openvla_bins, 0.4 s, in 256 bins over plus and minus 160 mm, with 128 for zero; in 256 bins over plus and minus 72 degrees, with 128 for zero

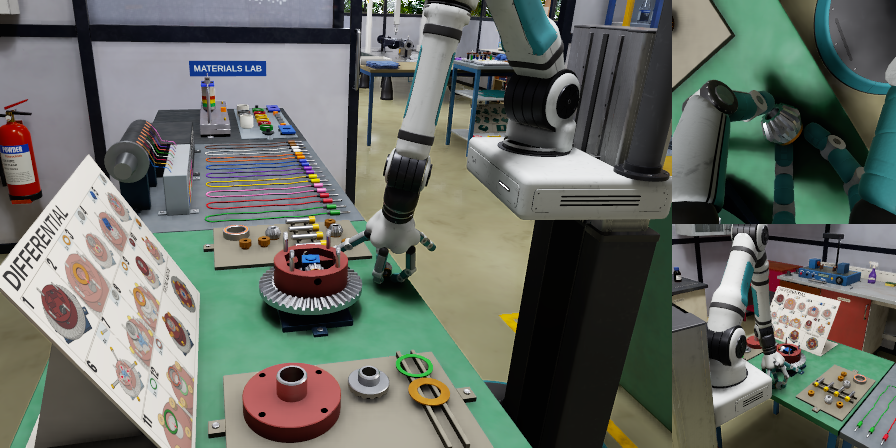R 100 91 1117, -10 74 67, 20 67 -71, 38, tips 0 -27 146, 113 -36 129, 16 22 146, -16 21 146, -113 -37 129. Base. Camera 513, 2 -93 -37

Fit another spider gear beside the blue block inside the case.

128 128 128 128 128 128 38 128 133 128 128 128 128 125 124 128 131 124 128 128 128 128 128 128 128
